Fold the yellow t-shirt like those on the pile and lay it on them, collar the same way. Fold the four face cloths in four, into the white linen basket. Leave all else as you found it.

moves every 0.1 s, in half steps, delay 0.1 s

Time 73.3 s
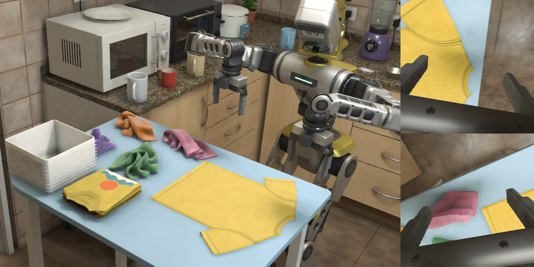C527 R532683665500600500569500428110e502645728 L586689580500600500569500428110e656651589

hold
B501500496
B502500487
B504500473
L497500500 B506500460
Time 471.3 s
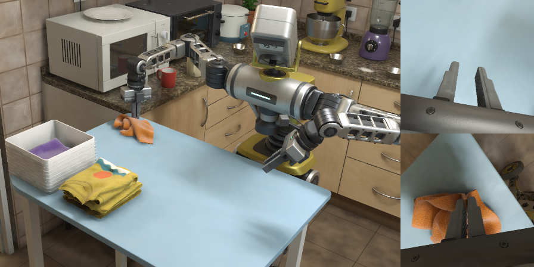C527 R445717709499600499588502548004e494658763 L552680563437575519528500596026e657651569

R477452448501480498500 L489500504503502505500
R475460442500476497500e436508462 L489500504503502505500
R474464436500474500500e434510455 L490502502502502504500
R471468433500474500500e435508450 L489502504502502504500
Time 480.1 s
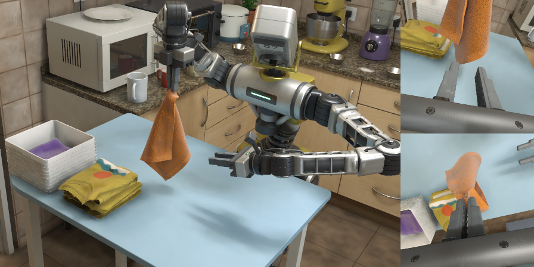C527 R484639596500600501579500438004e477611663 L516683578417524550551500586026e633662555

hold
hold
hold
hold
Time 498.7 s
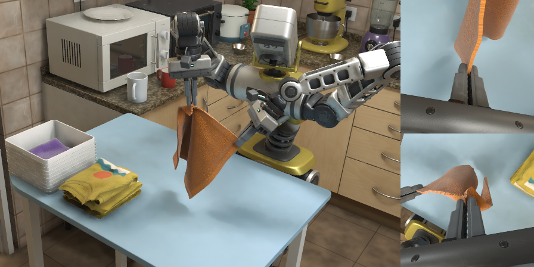C527 R499642576511599492402510481004e492610649 L534671579441580491484499599003e634604585

R524514470491474495500 L537488509507476478500e502496507
R525516472491476495500 L534490509510476478500e497498500
R524516473491476495500 L532490511510476478500e494498498
R524520473488476496500 L531492512510476478500e489500494
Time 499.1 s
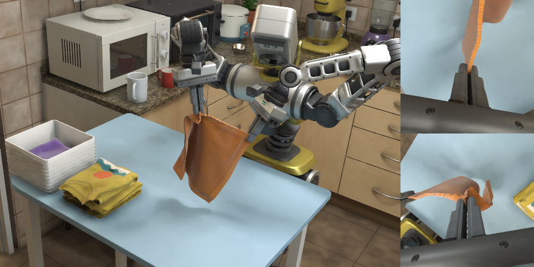C527 R504645570516598488408511463004e493613645 L541668581456589486466499594003e636603587

R524520473488476496500 L528490512510476478500e485500493
R526520474489476494500 L523492513510476478500e479498491
R526522474491476495500 L518492512510474478500e473496492
R526524474488478496500 L514494511512474479500e472498488
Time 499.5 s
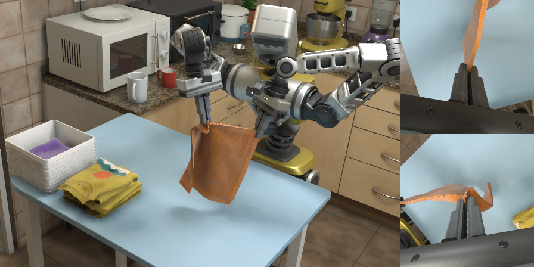C527 R510649564522596484416511447004e493617642 L548666583474596486450499587003e633603586

R526526474487478497500 L511494512514474483500e474502484
R524526476485476496500 L508494512515474484500e474504482
R526528477485476496500 L507494513515474484500e473506479
R524530476485476496500 L503496512515474484500e472510478
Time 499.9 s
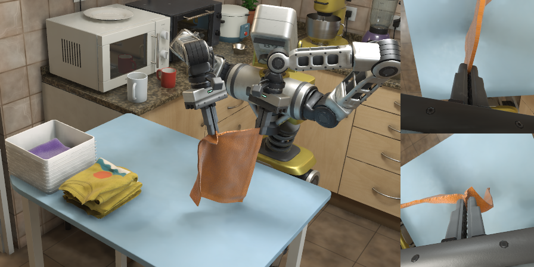C527 R515654559528594479426507433004e492620640 L550665586490599493434499575003e627603583

R526532477487478497500 L501496511515474484500e471510479
R523528480488480498500 L500498510514478486500e475510483
R516522487491484498500 L498498509510484490500e480508487
R509512492494490498500 L498500506507490495500e489506491
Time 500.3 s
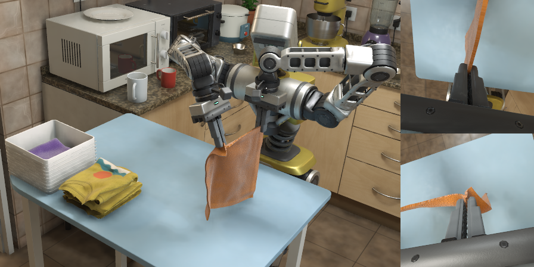C527 R520660554533591476437502422004e491624638 L551664588500600502423499564003e621605578

hold
R500500500
hold
hold
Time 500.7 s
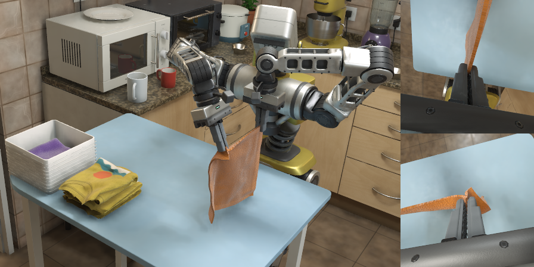C527 R521663553536590475442500419004e490625637 L550664589504600506419500559003e620606577

R500500500
hold
hold
hold
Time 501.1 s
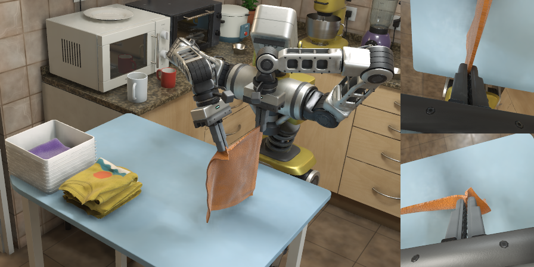C527 R521663553536590475441500419004e490625637 L550664589504600506419500559003e620606577

hold
hold
hold
hold
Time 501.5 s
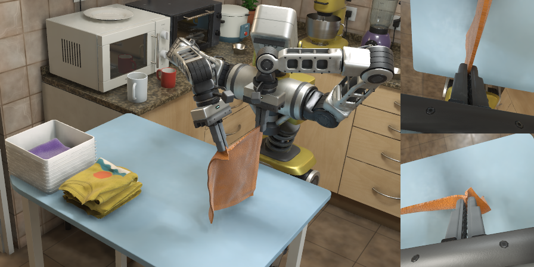C527 R521663553536590475441500419004e490625637 L550664589504600506419499559003e620606577

hold
hold
hold
hold
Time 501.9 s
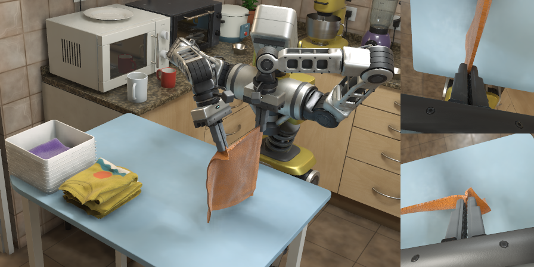C527 R521663553536590475441500419004e490625637 L550664589504600506419499559003e620606577

hold
hold
hold
hold
